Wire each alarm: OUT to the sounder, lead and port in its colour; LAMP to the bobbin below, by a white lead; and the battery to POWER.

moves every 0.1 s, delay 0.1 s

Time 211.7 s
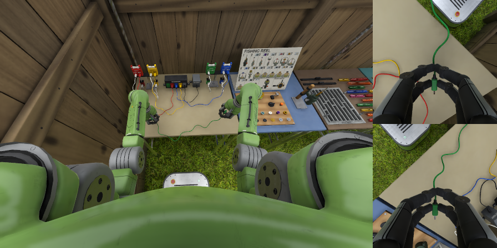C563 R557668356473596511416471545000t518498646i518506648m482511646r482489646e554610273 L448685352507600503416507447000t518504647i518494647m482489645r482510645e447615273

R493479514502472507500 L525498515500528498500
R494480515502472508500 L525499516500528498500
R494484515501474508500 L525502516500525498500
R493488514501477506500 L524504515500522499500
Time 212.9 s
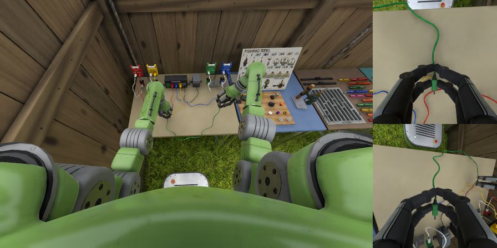C563 R552660365457590493410456495000t518498646i518506648m482511646r482489646e560601295 L465689363510599498401510498000t518504647i518495647m482489645r482510645e452613288

hold
R499500500 L500499499
R499499500
hold
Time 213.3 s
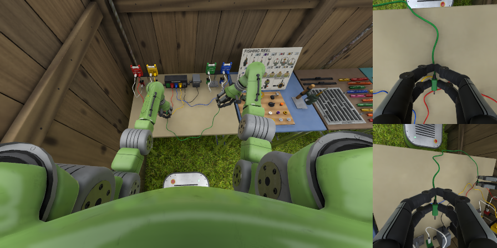C563 R552661365457590493410456495000t518498646i518506648m482511646r482489646e560601295 L465689363510599498401510498000t518504647i518495647m482489645r482510645e452613288

hold
hold
B502500500
B509500500
B518500500
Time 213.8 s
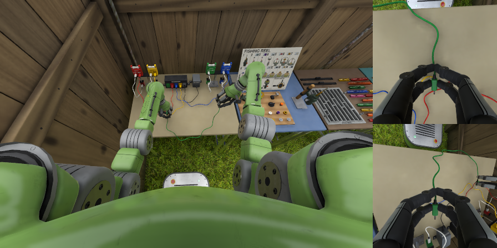C563 R552660366457590493410456495000t518498646i518506648m482511646r482489646e560601296 L465689363510599498401510498000t518504647i518495647m482489645r482510645e452614289

B528500500
B536499500
B543499500
B547499500
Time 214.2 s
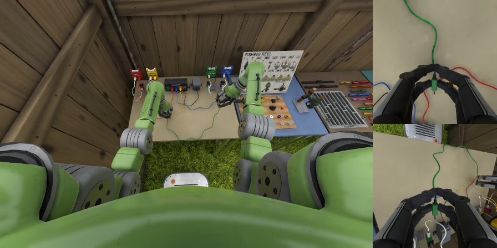C563 R552660367457590493410456495000t518498646i518506648m482511646r482489646e560601299 L465689364510599498401510498000t518504647i518495647m482489645r482510645e452613292

B550500500
B550500500
B549500500
B545499501
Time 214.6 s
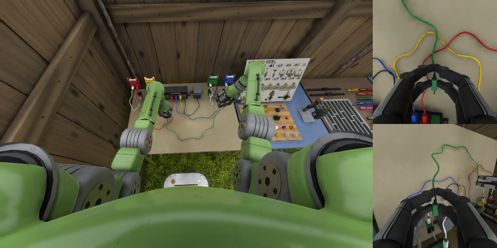C563 R552661365457590493410456495000t518498646i518506648m482511646r482489646e560601297 L464689363510599498401510498000t518504647i518495647m482489645r482510645e452613290

B540499501
B533500500
B524500499
B515500500
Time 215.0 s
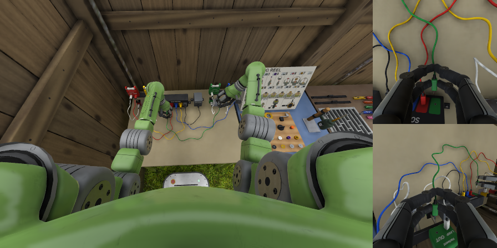C563 R552661365457590493410456495000t518498646i518506648m482511646r482489646e560601294 L464689362510599498401510498000t518504647i518495647m482489645r482510645e452613287

hold
hold
hold
hold
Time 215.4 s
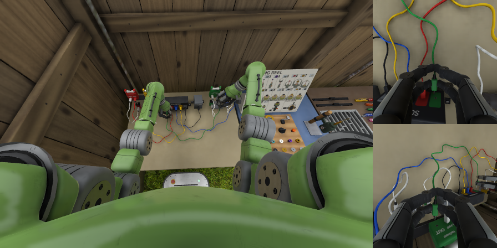C563 R552660365457590493410456495000t518498646i518506648m482511646r482489646e560601294 L465689362510599498401510498000t518504647i518495647m482489645r482510645e452614287

hold
hold
hold
hold
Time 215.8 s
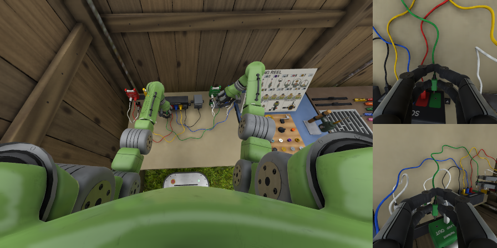C563 R552661366457590493410456495000t518498646i518506648m482511646r482489646e560601295 L465689363510599498401510498000t518504647i518495647m482489645r482510645e452613288

hold
hold
hold
hold
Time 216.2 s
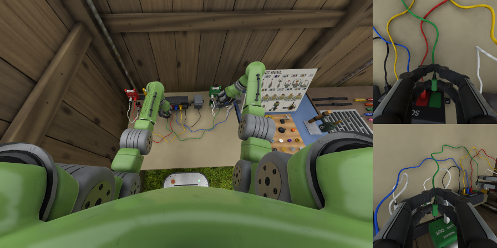C563 R552660366457590493410456495000t518498646i518506648m482511646r482489646e560601295 L465689363510599498401510498000t518504647i518495647m482489645r482510645e452614288

hold
R499500500
R498499501
R498499502500499500500
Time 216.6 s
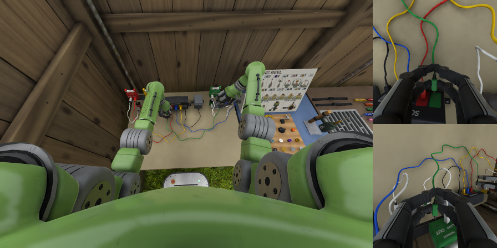C563 R552661366457590493410456495000t518498646i518506648m482511646r482489646e560601295 L465689363510599498401510498000t518504647i518495647m482489645r482510645e452613288

R498499503499499500500
R497499503
R497499504
R498500503
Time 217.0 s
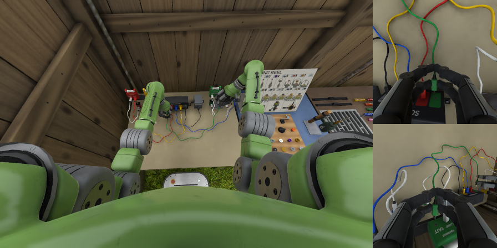C563 R551661368457590491410456494000t518498646i518506648m482511646r482489646e560600298 L465689363510599498401510498000t518504647i518495647m482489645r482510645e452613288

R499499503500499500500
R499499503
R499499503
R499499503
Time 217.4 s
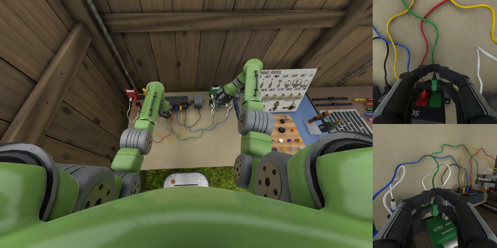C563 R550661370457590491410456494000t518498646i518506648m482511646r482489646e560599300 L465689363510599498401510498000t518504647i518495647m482489645r482510645e452613288

R499499504
R499499503
R499499503
R499499503e500502506
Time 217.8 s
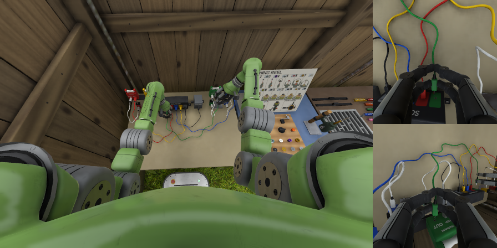C563 R550661371457590491410456494000t518498646i518506648m482511646r482489646e560599302 L465689363510599498401510498000t518504647i518495647m482489645r482510645e452613288

R499499503
R499498504
R499498504
R499498505
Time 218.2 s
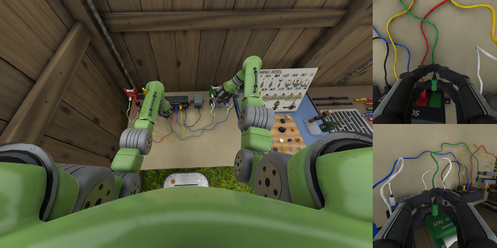C563 R550660373457590491410456494000t518498646i518506648m482511646r482489646e560598304 L465688363510599498401510498000t518504647i518495647m482489645r482510645e452613288

R499497505
R499497505
R498496507
R498495508
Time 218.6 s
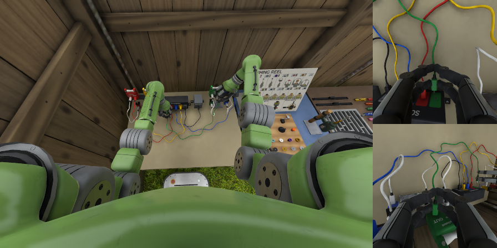C563 R550660375457590490410456494000t518498646i518506648m482511646r482489646e560597307 L465688363510599498401510498000t518504647i518495647m482489645r482510645e452613288

R498495509
R498494510
R498495509
R498495507
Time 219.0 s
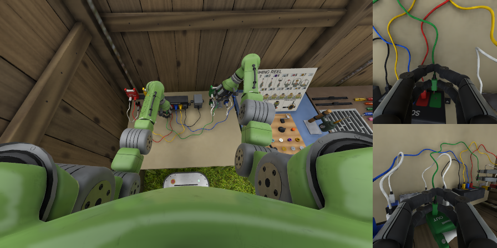C563 R550660377457590489410456494000t518498646i518506648m482511646r482489646e560596309 L464688364510599498401510498000t518504647i518495647m482489645r482510645e452613289

R498496505
R499497502e500504498 Le500499500
R499497501e499504496
R499497501e500502499
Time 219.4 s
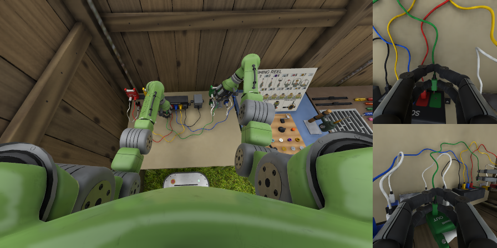C563 R550660376457590490410456494000t518498646i518506648m482511646r482489646e560597307 L464688363510599498401510498000t518504647i518495646m482489645r482510645e452613289

Re500500501
hold
hold
R499498500t500537469i500448448m500450456r500550456
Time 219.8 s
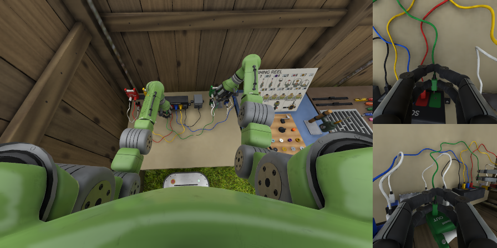C563 R550660376457590490410456494000t518498646i518506648m482511646r482489646e560598307 L464688363510599498401510498000t518504647i518495646m482489645r482510645e452613288

R499498498500500501500t500525481i500459467m500461472r500540472
R500498498500500502500t500502496i500487491m500486493r500515493
Rt500486501i500509499m500505501r500496501
Rt500486501i500511500m500507501r500493501
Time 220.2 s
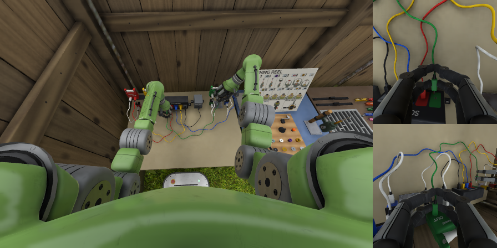C563 R550660375455589490411455494000t519493645i518506646m482512646r482488646e561598306 L465688363510599498401510498000t518504647i518495646m482489645r482510645e452613287

Ri500511501r500493501 L499499499
R501495498r500495500 L497502500
R503491497t500499500m500501500r500499500 L494505501
R506487495501500498500 L495506505
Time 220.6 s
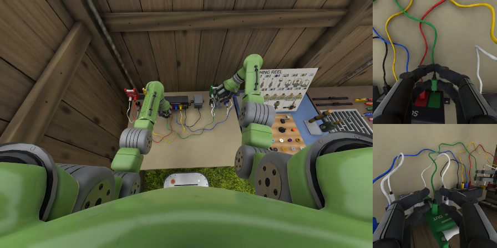C563 R551658375455589490411455494018t519483646i518517647m482518647r482482647e561597306 L463689363510599498401510498000t518504647i518495646m482489645r482510645e452613288

R507484491501501496500t500498500i500502500m500501500r500499500 L497506509
R505484483503503493500i500502500r500499500 L499503506
R502486476504503490500
R500489475504503490500
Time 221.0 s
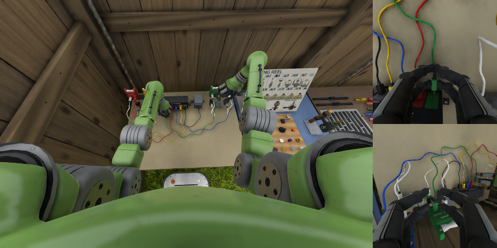C563 R553652369464593496407464495022t519481646i518518647m482519647r482481647e558597295 L463691366510599498401510498000t518504647i518495646m482489645r482510645e451613291

R499492480503502492500 L499499498
R499497489501501495500
hold
hold
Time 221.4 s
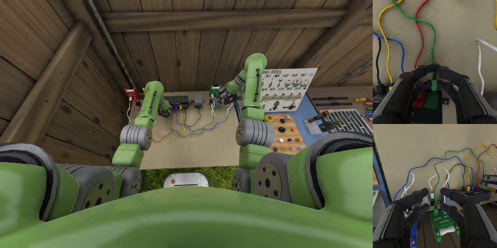C563 R554650365472596500404472496022t519481646i518519647m482519647r482481647e556599290 L463691366510599498401510498000t518504647i518495646m482489645r482510645e452613292

hold
hold
hold
R499498496
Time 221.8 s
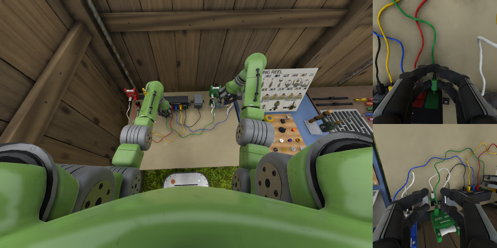C563 R554650364472596499404472496022t519481646i518519647m482519647r482481647e556599289 L463691366510599498401510498000t518504647i518495646m482489645r482510645e452613291

R499498496 L499498498
R500498497
hold
hold
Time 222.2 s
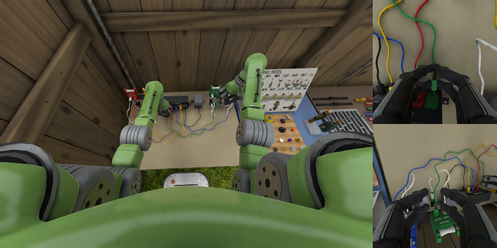C563 R554650364472596499404472496022t519481646i518519647m482519647r482481647e556599289 L463691366510599498401510498000t518504647i518495646m482489645r482510645e452613291

hold
L500499499
L501499500
L502499502
L502499502
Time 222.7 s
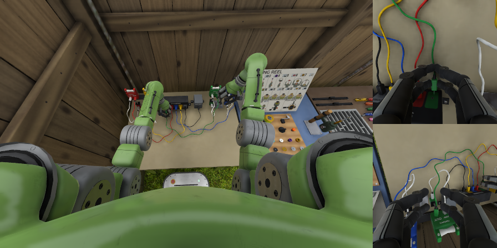C563 R554650364472596499404472496022t519481646i518519647m482519647r482481647e556599289 L463691366510599498401510498000t518504647i518495646m482489645r482510645e452613292

L501500502499500500500
L501500502
L501499503
L500499503
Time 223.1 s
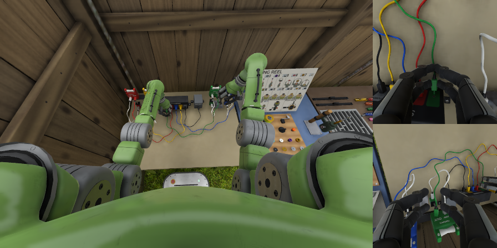C563 R554650364472596499404472496022t519481646i518519647m482519647r482481647e556599289 L464691368510599497401510498000t518504647i518495646m482489645r482510645e452612294

L500499503
L499499503
L499499503
L499499504
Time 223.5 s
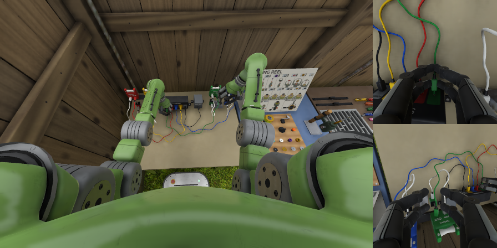C563 R554650364472596499404472496022t519481646i518519647m482519647r482481647e556599289 L464691370510599497401510498000t518503646i518495646m482489645r482510645e452611296

L500499504
L500498505
L500497505
L500496506
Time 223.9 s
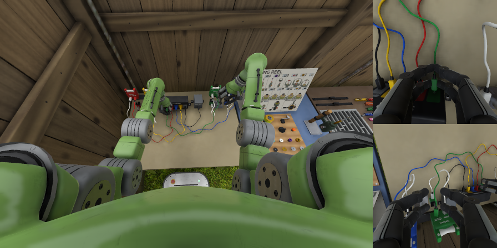C563 R554650364472596499404472496022t519481646i518519647m482519647r482481647e556599289 L464691371510599497401510498000t518503646i518495646m482489645r482510645e452610299

L500496506
L500496508
L500495509
L500494510
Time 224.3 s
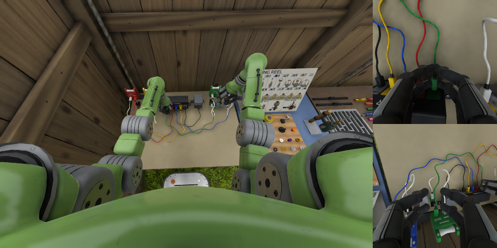C563 R554650364472596499404472496022t519481646i518519647m482519647r482481647e556599290 L464691373510599496401510498000t518503646i518495646m482489645r482510645e452609302

L500494510
hold
L500495508
L500496506
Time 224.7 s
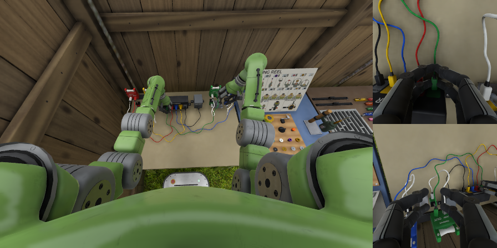C563 R554650364472596499404472496022t519481646i518519647m482519647r482481647e556599290 L464691374510599495401510498000t519503646i518495646m482489645r482510645e452608303

L500496504
L500497502
hold
hold
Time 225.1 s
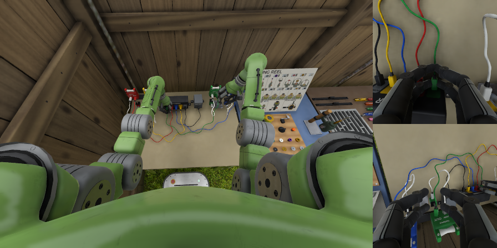C563 R554650364472596499404472496022t519481646i518519647m482519647r482481647e556599290 L464691373510599496401510498000t518503646i518495646m482489645r482510645e452609301

L500496502
hold
Lm500549457r500451457e500493502
R503498498 L500497500502500500500t500470477i500543464m500542469r500458469
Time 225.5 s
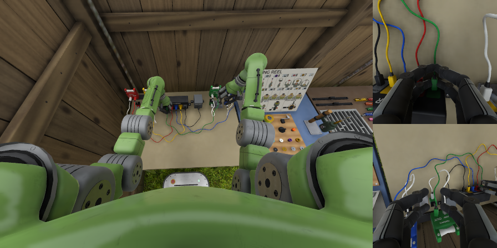C563 R554650364472596499404472496022t519481646i518519647m482519647r482481647e556599289 L464692373510599496401510498000t518503646i518495646m482489645r482510645e452609301

R508498496500500498500 L500498499503500501500t500491492i500517488m500520490r500481490
R513498494500500497500 L500499499t500511499i500492499m500498500r500503500
R517496492501500496500 Lt500514500i500487500m500494501r500507501
R519497491501500496500 L500499499t500514502i500485502m500493501r500507501
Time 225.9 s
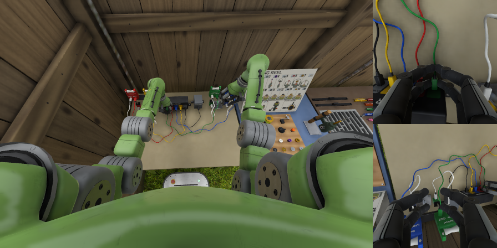C563 R559650362475597500403475496022t519481646i518519647m482519647r482481647e557599287 L464692373509600498400509498005t518511645i518491645m482486646r482514646e453610299

R521499491500500495500 L500498499t500507502i500490502m500494501r500506501
R522499491500500495500 L499495497t500501501i500497501m500495501r500502501
R521499491500500495500 L499490496i500501500
R521499491500501495500 L498483495m500499501r500499500
